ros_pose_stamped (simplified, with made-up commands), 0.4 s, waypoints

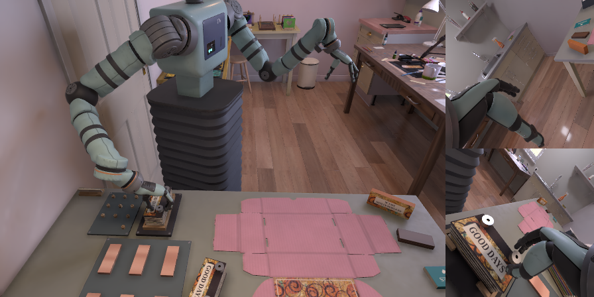R 97 -510 899, 0 0 -100, 88 48 0, 32, tips 12 17 104, 20 62 106, 6 61 106. L 524 184 1116, 0 0 -100, -100 0 0, 81, tips 13 10 103, 18 -89 104, 3 -90 105. Base. Camera 525 -971 1519, -34 75 -57, 92 40 -3
right_pose: {position: {x: 0.0972, y: -0.5103, z: 0.8995}, orientation: {x: -0.509, y: -0.861, z: 0.001, w: 0.002}}
right_gripper: {position: 0.0316}
right_thumb: {thumb_x: 0.0123, thumb_y: 0.0173, thumb_z: 0.1044}
right_index: {index_x: 0.0198, index_y: 0.0618, index_z: 0.1055}
right_middle: {middle_x: 0.0057, middle_y: 0.0613, middle_z: 0.1056}
left_pose: {position: {x: 0.5240, y: 0.1840, z: 1.1160}, orientation: {x: 0.707, y: -0.707, z: 0.000, w: 0.001}}
left_gripper: {position: 0.0806}
left_thumb: {thumb_x: 0.0128, thumb_y: 0.0103, thumb_z: 0.1033}
left_index: {index_x: 0.0178, index_y: -0.0890, index_z: 0.1043}
left_middle: {middle_x: 0.0034, middle_y: -0.0895, middle_z: 0.1053}
base: {forward: 0.0000, left: 0.0000, turn_left: 0.000}

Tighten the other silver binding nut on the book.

right_pose: {position: {x: 0.0990, y: -0.5104, z: 0.9014}, orientation: {x: -0.091, y: -0.996, z: -0.003, w: 0.002}}
right_gripper: {position: 0.0312}
right_thumb: {thumb_x: 0.0125, thumb_y: 0.0172, thumb_z: 0.1044}
right_index: {index_x: 0.0198, index_y: 0.0619, index_z: 0.1055}
right_middle: {middle_x: 0.0057, middle_y: 0.0612, middle_z: 0.1057}
left_pose: {position: {x: 0.5248, y: 0.1832, z: 1.1159}, orientation: {x: 0.707, y: -0.707, z: -0.001, w: 0.001}}
base: {forward: 0.0000, left: 0.0001, turn_left: 0.000}
